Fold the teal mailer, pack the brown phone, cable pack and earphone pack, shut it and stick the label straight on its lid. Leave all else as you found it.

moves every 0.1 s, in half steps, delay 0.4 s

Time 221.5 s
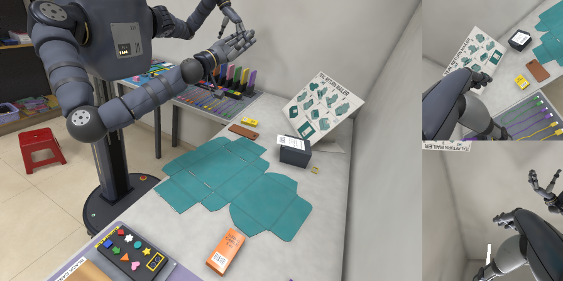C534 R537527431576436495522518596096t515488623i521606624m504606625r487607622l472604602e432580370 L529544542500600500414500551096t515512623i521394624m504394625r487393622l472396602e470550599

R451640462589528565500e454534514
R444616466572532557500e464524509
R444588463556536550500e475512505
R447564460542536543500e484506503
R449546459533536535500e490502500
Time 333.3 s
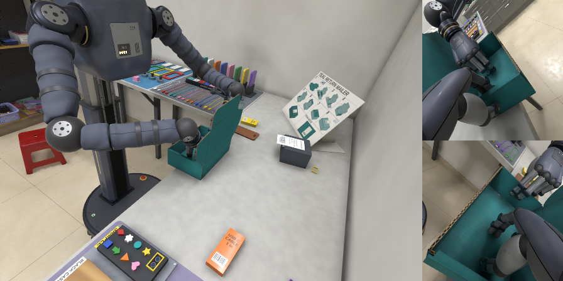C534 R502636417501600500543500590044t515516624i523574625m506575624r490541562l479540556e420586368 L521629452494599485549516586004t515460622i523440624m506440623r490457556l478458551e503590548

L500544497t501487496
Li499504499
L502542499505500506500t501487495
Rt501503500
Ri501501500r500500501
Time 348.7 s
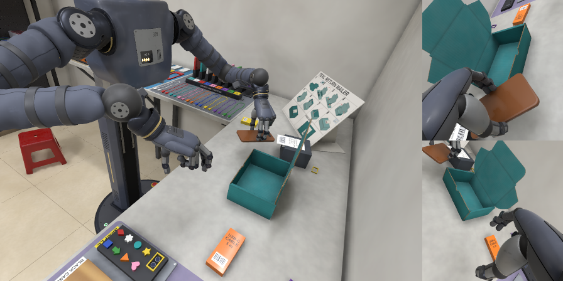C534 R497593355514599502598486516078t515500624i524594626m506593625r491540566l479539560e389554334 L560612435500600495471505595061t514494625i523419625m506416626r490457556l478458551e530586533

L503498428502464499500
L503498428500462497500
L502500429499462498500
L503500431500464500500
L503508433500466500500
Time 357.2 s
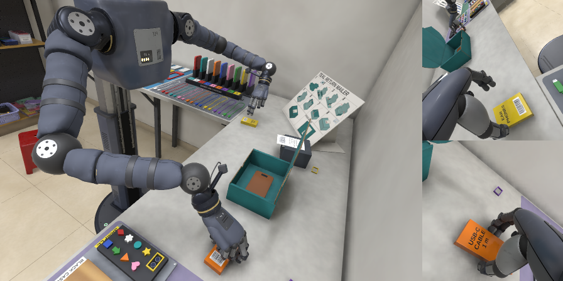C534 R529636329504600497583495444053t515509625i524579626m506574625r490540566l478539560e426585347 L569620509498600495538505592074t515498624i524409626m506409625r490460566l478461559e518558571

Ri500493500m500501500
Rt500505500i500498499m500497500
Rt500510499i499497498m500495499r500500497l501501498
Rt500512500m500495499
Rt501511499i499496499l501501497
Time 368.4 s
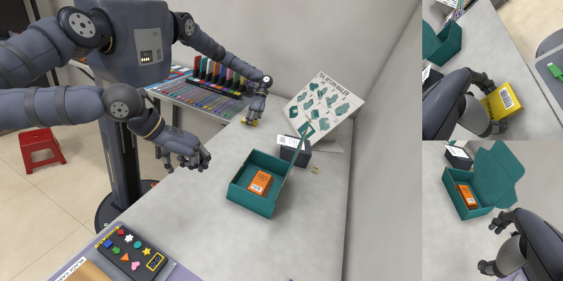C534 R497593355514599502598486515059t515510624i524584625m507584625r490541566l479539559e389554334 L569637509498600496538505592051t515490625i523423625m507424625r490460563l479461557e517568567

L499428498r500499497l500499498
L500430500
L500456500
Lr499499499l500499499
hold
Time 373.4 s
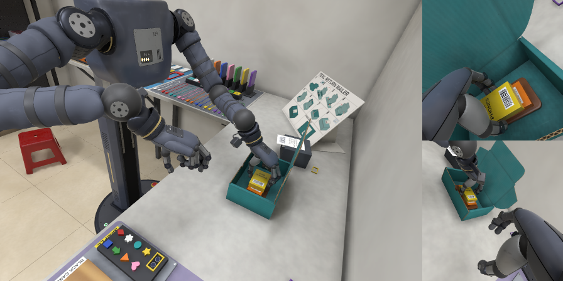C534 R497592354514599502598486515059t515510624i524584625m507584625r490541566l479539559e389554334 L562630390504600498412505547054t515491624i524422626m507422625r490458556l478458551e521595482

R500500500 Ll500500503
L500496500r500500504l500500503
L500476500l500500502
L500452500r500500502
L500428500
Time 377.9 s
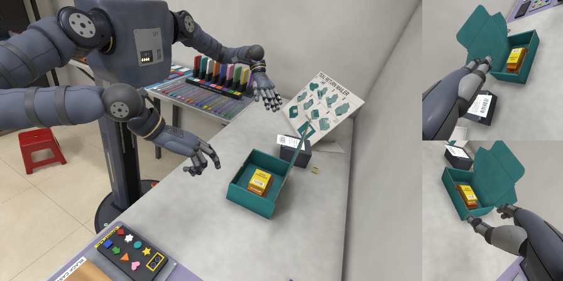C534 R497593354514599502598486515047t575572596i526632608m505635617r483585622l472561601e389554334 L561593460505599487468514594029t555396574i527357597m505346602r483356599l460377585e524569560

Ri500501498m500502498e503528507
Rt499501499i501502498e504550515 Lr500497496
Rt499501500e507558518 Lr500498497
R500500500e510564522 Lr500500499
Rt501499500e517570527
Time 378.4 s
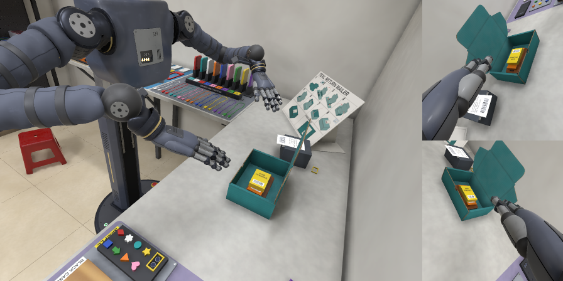C534 R497592354514599502598486515030t557603575i526644597m504653603r482644598l460623585e389554334 L561593460505599487468514594029t555396574i527357597m505346602r483357600l460377585e524569560

Ri500499501e521574532 Lr500501501
Rt499500500e527576537
Rt499500500e534576545
Ri500499501e539574548
Re544570552
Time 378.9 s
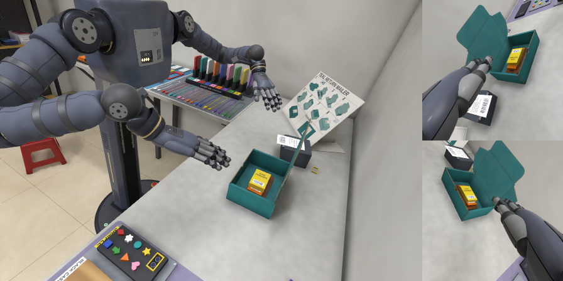C534 R497592354514599502598486515030t556604574i527645595m504653602r483644598l460623585e392570340 L561592460505599487468514594029t555396574i527357597m505346602r483355597l460377585e524569560

Rt501500500e551566554
Re557558557
Re561552559
Re564544559
Re568538561
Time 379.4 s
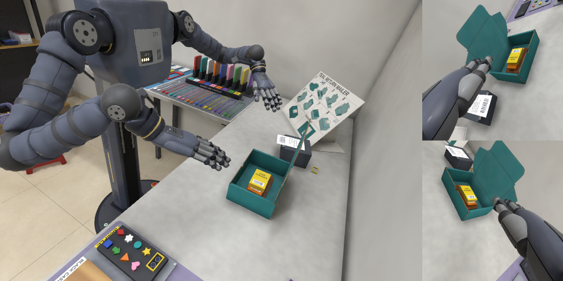C534 R497593354514599503598486515030t555604574i527643597m504653602r483644598l460623585e401591352 L561593460505599487468514594029t555396574i527357597m505346602r483355597l460377585e524569560

Re569530563
Re570522561
Re558514549
hold
hold
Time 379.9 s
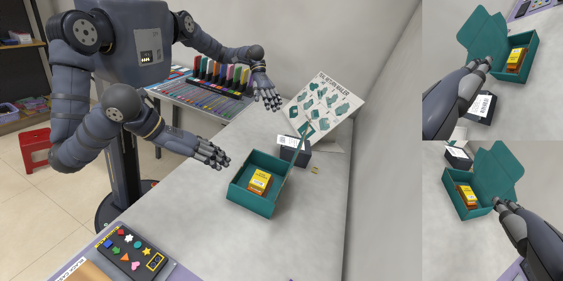C534 R497593354514599503598486515030t556604574i527643597m504653602r483644598l460623585e418605369 L561593460505599487468514594029t555396574i527357597m505346602r483355597l460377585e524569560

hold
hold
R505498503 L502500499500498503500
R534490526503500497500e501494489 L510500490493492513500
R564482551507502492500e501488476 L518498478488486523500
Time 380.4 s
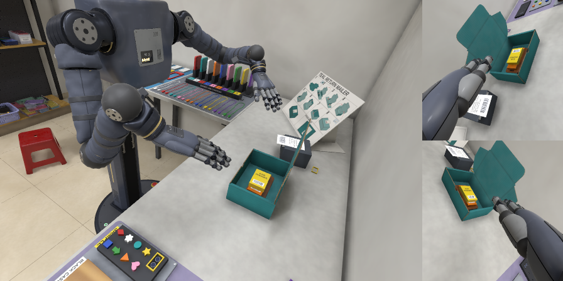C534 R497593355514599502598486515030t556604574i527643597m504653602r483644598l460623585e430608379 L561593460505599487468514594029t555396574i527357597m505346602r483355597l460377585e524569560

R576478562508504491500e509486472 L523498474486482527500
R577478563511504491500e531490493 L521498472486482530500
R577478563511504491500e541488503 L520498474486482530500
R579478565508504491500e544488503 L520498476486482527500
R580478561508504491500e544484497 L520500476486482527500
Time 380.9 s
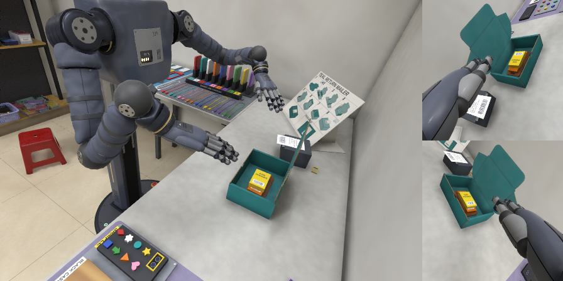C534 R505590360516599504598483514030t556604574i527643597m504653602r483644598l460623585e430607376 L562592457496598482462515591029t555396574i527357597m505346602r483355597l460377585e525571557

R582476557507508492500e543474483 L520498474486480527500
R587478547503516495500e549468481 L520500474486480530500
R591478539502522496500e557460482 L518500475486482530500
R595478531497526497500e565448478 L518500475486482527500
R597478524494530499500e569434477 L520500476486482527500
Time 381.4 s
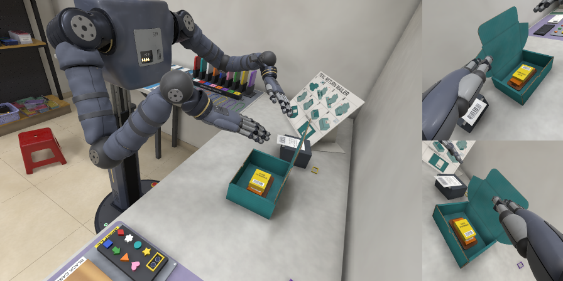C534 R527584378524596512597475509030t556604574i527643597m504653602r483644598l460623585e441603374 L567592449474591467443513581029t555396574i527357597m505346602r483355597l460377585e527578549

R596480517493534501500e573426482 L518500475486482527500
R593486510493532501500e571424492 L517500473486482527500
R577504497496522501500e551450502 L517502473486482530500
R558520486497512500500e529478513 L518500475486482530500
R532518489499506498500e512494511 L517500473486480527500
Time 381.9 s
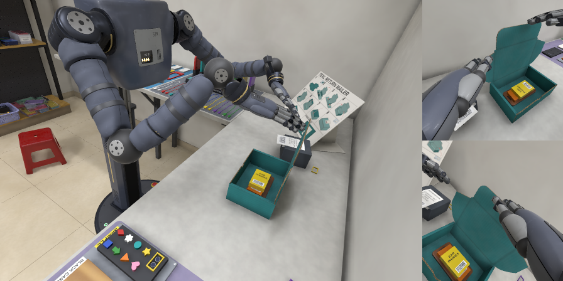C534 R553578387527596505596474488030t556604574i527643597m504653602r483644598l460623585e458589368 L572591441458575450427504568029t555396574i527357597m505346602r483355597l460377585e528583542

L515500475486480527500
L514502476486482527500
L515500475486482527500
L517502473487482529500
L516502472487482529500
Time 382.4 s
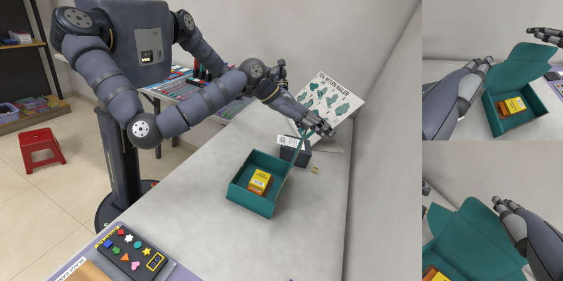C534 R572580386526597497593474472030t556604574i527643597m504653602r483644598l460623585e470578369 L577590433450554432416490554029t555396574i527357597m505346602r483355597l460377585e528587535

L514500473484482528500
L512500477486482527500
L507502487493488516500
L502500496
hold
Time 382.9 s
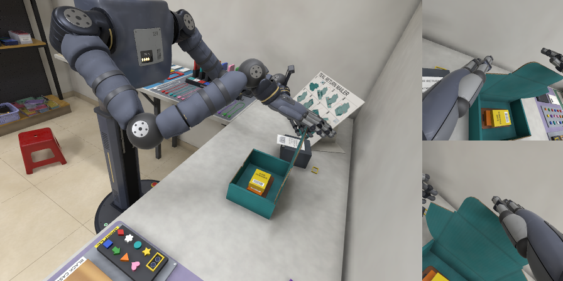C534 R572580386527596496592474472030t556604574i527643597m504653602r483644598l460623585e470578369 L581590425451531418413472542029t555396574i527357597m505346602r483355597l460377585e526592528

hold
hold
hold
hold
R499498498 L500500500
hold
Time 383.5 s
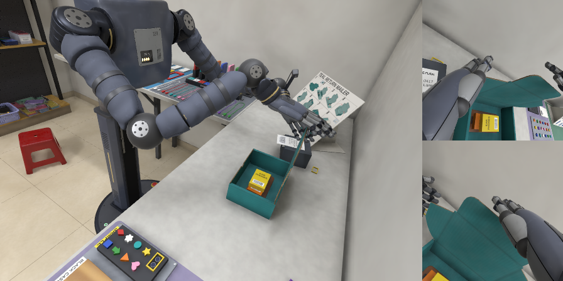C534 R572580386527596497592474472030t556604574i527643597m504653602r483644598l460623585e470578369 L583590422455519413414464536029t555396574i527357597m505346602r483355597l460377585e525594525

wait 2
R500512500
R500524500
R500530500
R498526501
R487516506t499500500
R476512512501500502500
R473512511t499500502
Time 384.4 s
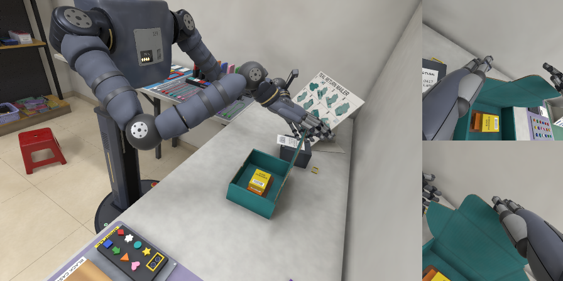C534 R571582386527596497592474472030t556604574i527643597m504653602r483644598l460623585e469579369 L583590422455519413414464536029t555396574i527357597m505346602r483355597l460377585e525594525

R475512510t501498503
R478516510
R482518509t499498504
R485524507497500500500
R487528506496500498500t498498505
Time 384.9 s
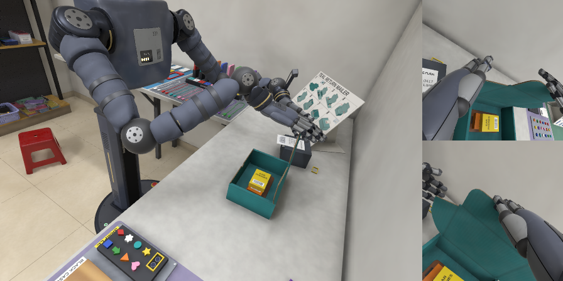C534 R568585388528596497592473472028t556605572i527643597m504653602r483644598l460623585e465583369 L583590422455519413414464536029t555396574i527357597m505346602r483355597l460377585e525594525

R485532504496500501500t498498505
R485536504495500504500
R488542504494502502500
R490548503493502501500t497497508
R493556501492502499500t497496510
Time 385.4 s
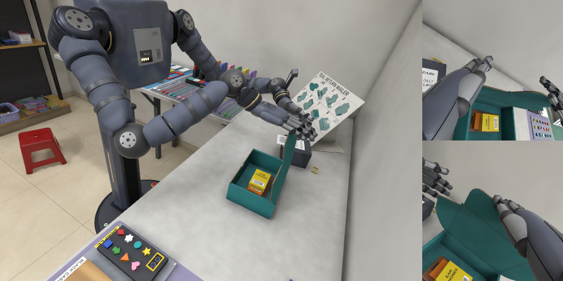C534 R563587391532595497591468472028t556605571i527643597m504653602r483644598l460623585e461587369 L582589422455519413414464536029t555396574i527357597m505346602r483355597l460377585e525594525

R496566498490502498500t498495511
R501576494487502490500t498494512l500499501
R507564492484502480500e458530508
R508550494481502474500t500498504e462528513
R509540492482502471500t500498502
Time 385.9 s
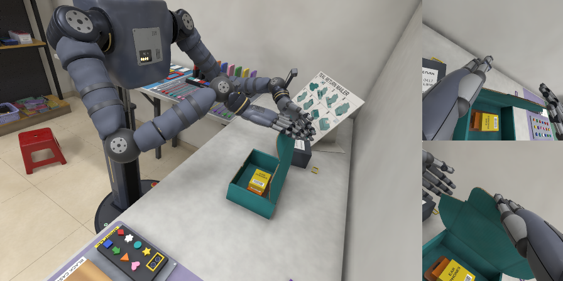C534 R559591393541591493587458474027t556606569i527643597m504653602r483644598l460623584e454593369 L582589422455519413414464536029t555396574i527357597m505346602r483355597l460377585e525594525

R514534489483502470500
R520534486483502470500t498500501
R523532487483502470500t499500501
R520530489484500471500e489520537
R511522494489500483500t498500501
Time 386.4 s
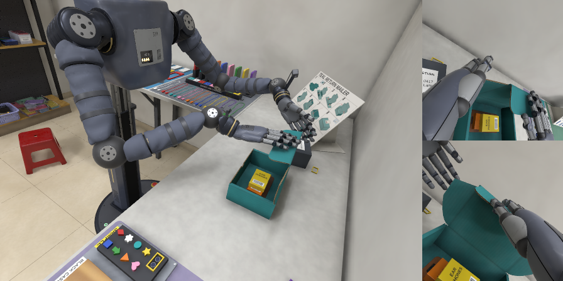C534 R561605392560578480575437481032t556601579i527643597m504653602r483644598l460622585e442602373 L583590422455519413414464536029t555396574i527357597m505346602r483355597l460377585e525594525

R503514497
Rt499500500
Ri500499501
Rr500499502
Rt499501500
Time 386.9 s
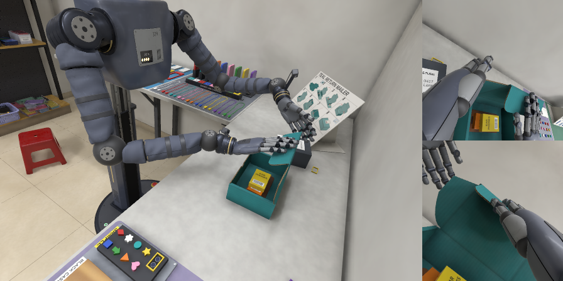C534 R566610389577556471556418491032t555602578i527644596m504654601r482645597l460622585e438608382 L583590422455519413414464536029t555396574i527357597m505346602r483355597l460377585e525594525

R497486500503500507500i499499501m500498502
R488452504508500516500t500501498r500498502
R478430505512500524500m500499501e517470445
R467430491513494528500m500501500r500500499e514456422
R458436470512488531500t501500499i501500500m500501499r500501499e502444408
R451452449511482530500e484432397
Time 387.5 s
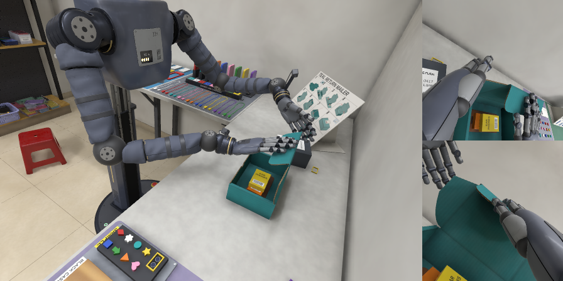C534 R566609389576558471557419490031t554603577i527643597m504653602r482645597l460622585e438607382 L583590422455519413414464536029t555396574i527357597m505346602r483355597l460377585e525594525

R450466435513480528500t501500499e468422394
R460474435517482525500m500499500e465424410
R470476444525488521500m500499500
R482482455531494516500m500499500
R492488465534498514500m500505494
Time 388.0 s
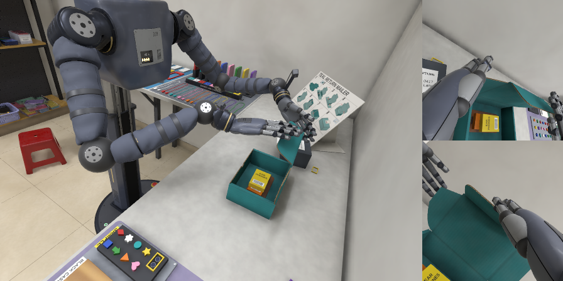C534 R556592384561578483577437488029t555604575i527643597m504652604r482645597l460622585e438595360 L583590422455519413414464536029t555396574i527357597m505346602r483355597l460377585e525594525

R497490471536500512500
R500492474536502509500
R501496476535504508500
R502494477535506508500
R504494479535506508500m500499500
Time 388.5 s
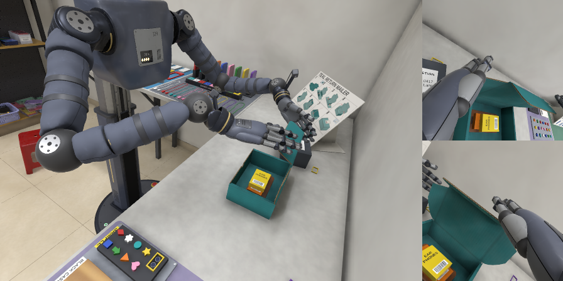C534 R548587371547588509588455484027t555604574i527643597m504647609r482645598l460622585e431579343 L583590422455519413414464536029t555396574i527357597m505346602r483355597l460377585e525594525

R505496481535506508500m500503496
R505498481535506508500
R505498481535506508500
R506498482533506506500
R507500484533506506500
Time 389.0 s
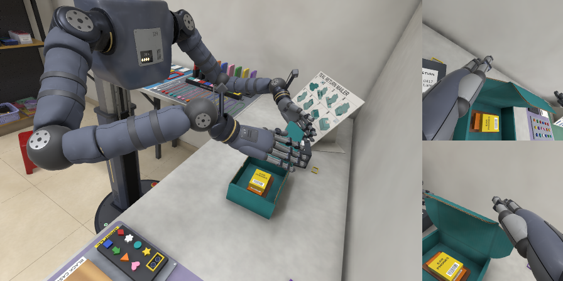C534 R548585365541584537590471467028t555604574i527643597m504650607r482645598l460622585e430576341 L583590422455519413414464536029t555396574i527357597m505346602r483355597l460377585e525594525

R507500484535506508500
R506500485535506508500
R506498482533508506500
R507500484533508506500
R507502487533506506500
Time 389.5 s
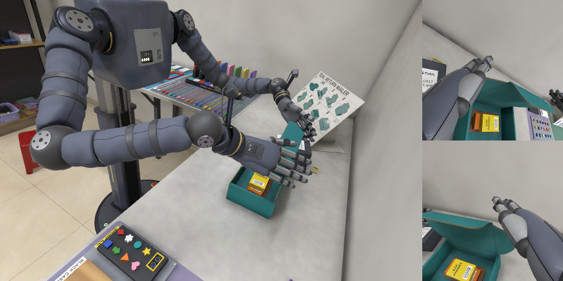C534 R549584361538570561589490456028t555604574i527643597m504650606r482645598l460622585e431576342 L583590422455519413414464536029t555396574i527357597m505346602r483355597l460377585e525594525

R508504488533506506500 L502500496
R510504487533508506500 L508502481
R514506489535508508500 L515504465
R518512491535508508500 L520504455
R526518497532508505500m500499500 L522504454
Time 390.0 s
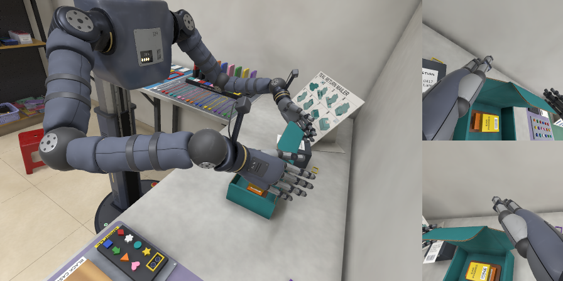C534 R551583357539549578586511450028t555604574i527643597m504650606r482645598l460622585e434578344 L583590422455519413414464536029t555396574i527357597m505346602r483355597l460377585e525594525

R543534512521510504500m500503496e530512522 L522506457
R556544524511510501500m500504495e540510527 L518506462
R539530520504506502500e528508521 L510502477
R513510507e509504508
hold
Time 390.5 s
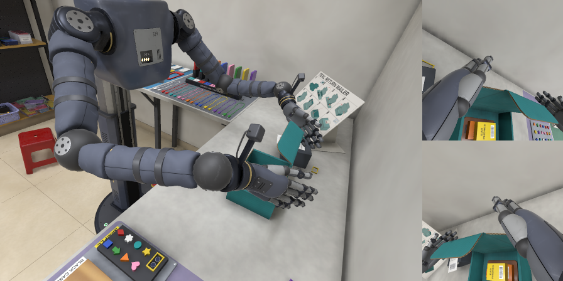C534 R556585355543523587581532451028t555604574i527643597m504649607r482645598l460622585e439581348 L587591412455519413414464536029t555396574i527357597m505346602r483355597l460377585e529593516

L498498501
hold
R503500503 L500500497
R510500512 L497500487
R516500523 L493500475
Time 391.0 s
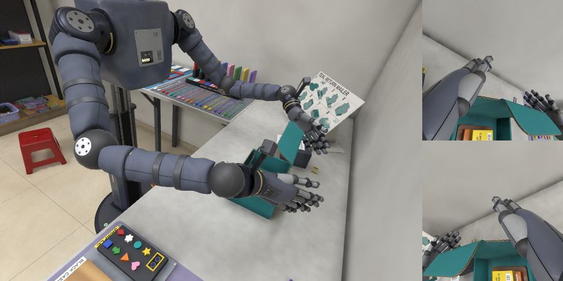C534 R564591358547519586578536450028t555604574i527643597m504650606r482645598l460622585e445583352 L589591407455519413414464536029t555396574i527357597m505346602r483355597l460377585e531592510

R510502522 L490500478
R501502517 L487502487
R495504517 L482504494
R491504518 L479504496
R491504520502502499500 L479506496500498500500l500500499
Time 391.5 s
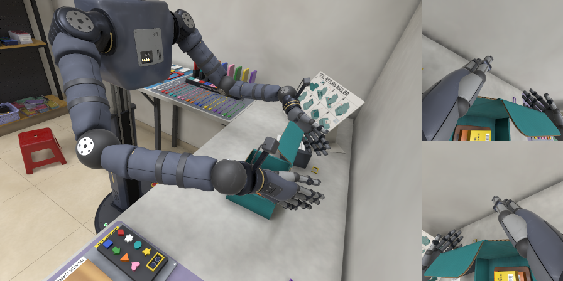C534 R566591361547520586578536449028t555604574i527643597m504650606r482645598l460622585e447583353 L589591404455519413414464536029t555396574i527357597m505346602r483355597l460377585e531592508

R491504520502506499500 L477506493500496500500
R492504525500506500500m500499500 L474504490498494501500l501500500
R491504530500508500500m500503496 L470504488498492501500l501501501
R484502534503514500500m500504495 L463502496498486501500l500500501
R478502533504520499500 L460502502498480501500l500500501
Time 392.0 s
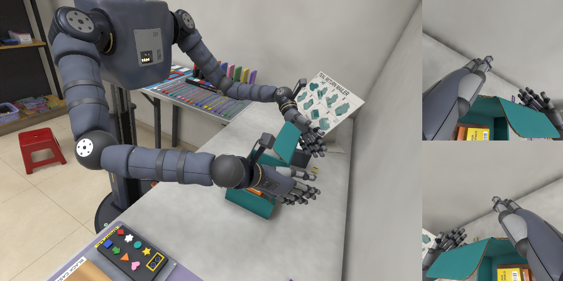C534 R565592365548520586578536449028t555604574i527643597m504650606r482645598l460622585e444585353 L585592402456520412413464535029t555396574i527357597m505346602r483355597l460377585e529594509

R486500527503520497500 L472500497498480501500
R497498518502520499500e486514511 L484498490498480501500l500500499
R505500516502520499500 L491498486498480501500l499500500
R509500514502520499500 L493500485498478501500l500501500
R510500512500522500500 L495500484498478501500l500499499
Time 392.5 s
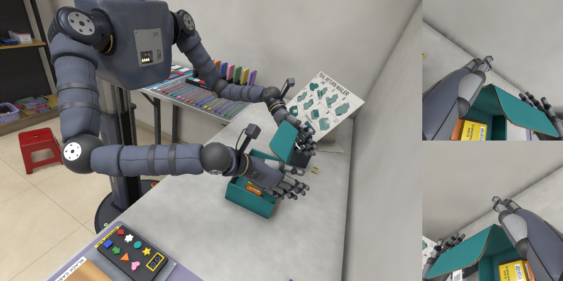C534 R561593371558520579571536439028t555604574i527643597m504650606r482645598l460622585e436588352 L577593402467520408410464525029t555396574i527357597m505346602r483355597l460377585e522599513

R511500514500524500500m500499500l499500500 L495500481500478500500e467520462
R514500514502524499500m500503496 L496502480500476500500l500500499e472516466
R514500511502522499500m500504495 L498500481498478501500l500502501e479510471
R509502508500514500500l501500500 L500500487498486501500l500500499e489506483
Rt502499500 Ll500499499e495502494
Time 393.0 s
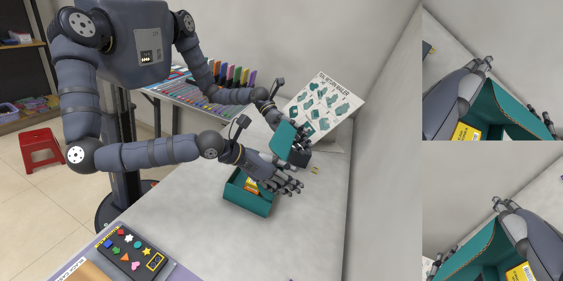C534 R562593374572520567558536427028t555604574i527643597m504650606r482645598l460622585e435594359 L575593399485519403407464507029t555396574i527357597m505346602r483355597l460378586e513605507

Rt503499500
R503500503t500501500
Rt503499500
R500502503t499500500 L498502501499500498500
R486506509498500494500t498501500 L484506508498500494500e488508520
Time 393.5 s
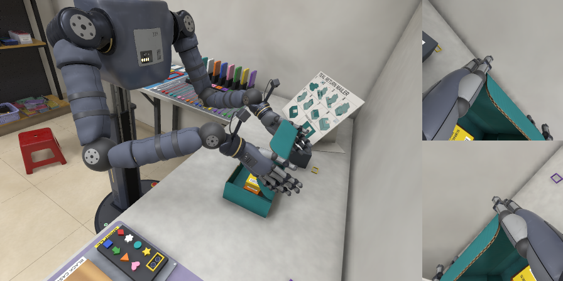C534 R565593376581520555547535419028t556604574i527643597m504650606r482645598l460623585e438601369 L575593396500519402407464493029t555396574i527357597m505346602r483355597l460377585e509607501

R473512517494500487500t499501500l499500501 L466512515495500491500e471516531
R464518522492500484500t498501500 L458518518494500489500e458520531
R462526523492500484500t497501501 L458524518494498489500e450520528
R465534521492500484500l500498503 L461528516494498489500t499500501e449518523
R467542519493500485500l500497503 L466532512494500492500l499501501e451516522
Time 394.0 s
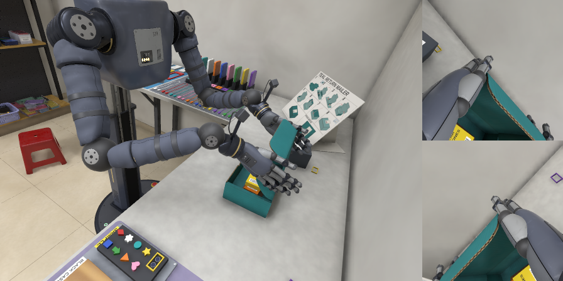C534 R564593377581519555548534419028t557603574i527643597m504650606r482645598l461623585e437602369 L574593396500519402406466493029t556396574i527357597m505346602r483355597l460377585e508608503

R470542520495500484500t498500501l500497503 L469538512494500492500l499501502
R474546519493498485500l499498501 L470538511497502493500t496499502
R480542514488490492500t495501502l499500500 L479528506501508494500l499502502
R485532507485484497500t493501503 L490518503507512497500l500503503
R488528504482480500500 L496514501510514497500t498500502
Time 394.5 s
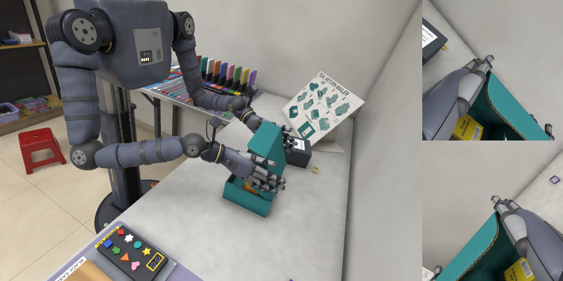C534 R554599381583511554552518416028t558603574i527643597m504650606r482645598l461623585e424608377 L564599402503514401403475494030t558397573i527357597m505346602r483355597l461376584e496612511

R487526503479478499500m500499500 L494512502510516497500t497500502l499500500
R486526501477480498500t495500503m500503496 L493510503510516497500l500499499
R486526501477480498500m500504495 L494510502510514497500t496500503
R486528501474478500500m500505493 L496506498507510497500t499501503
R486528499472478500500t498499503m500505494 Lt499501503
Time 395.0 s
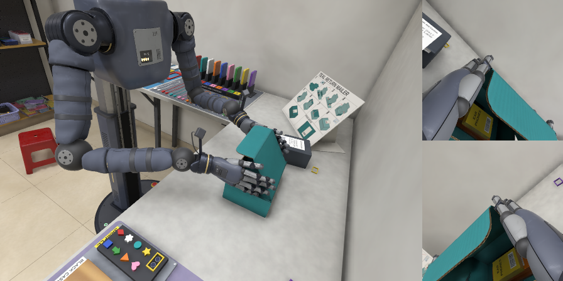C534 R548607383579512561561502421027t556605573i527643597m504650606r482645598l460623585e416607372 L559605405497516401402482500029t557396573i527357597m505346602r483355597l460379587e495612519

R486530496470480498500m500504494 Lt499502503l500500499
R487530497469480500500t499498503m500500499 Lt500501502
R487528497468480502500t499498504 L498498494
R487528497468480502500m500499500 Lt502501501
R487526497468480505500m500504495 Lt502502501l500499500
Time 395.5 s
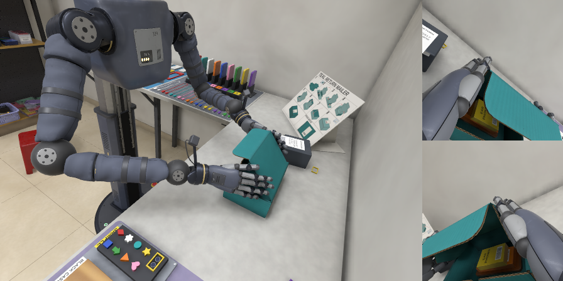C534 R543613383567526570574483435027t553605574i527643597m504651605r482645598l460623585e415595355 L558608407489523403401485507028t552395575i527357597m505346602r483355597l460378586e502608526

R489524493467480506500t499498504m500505493 Lt503502501l500499500
R491522492468480508500t500498503m499505493 Lt504502500l500501501
R492518491469482507500m500500499 Lt505501498l499501501
R495512494481490505500t500499502 Lt503500498l499501501
R500508500493496503500m500499500 Ll499501502
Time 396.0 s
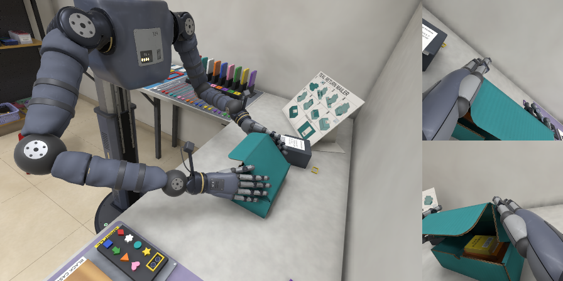C534 R539620380555546570584468456027t554604575i527643597m505649607r482645598l460623585e418584345 L557608407489523403402484508028t551395576i527357597m505346602r483355597l460377584e503608526

Rt500500501m500505494
Rt501499500m500506493 Lr501501502
Rm500506492 L503498500502502499500l500503503
Rt500499501m500500499 L507488505511512494500l499501501
Rt499500501m499500500 L512474508520520489500r501502502l499500499
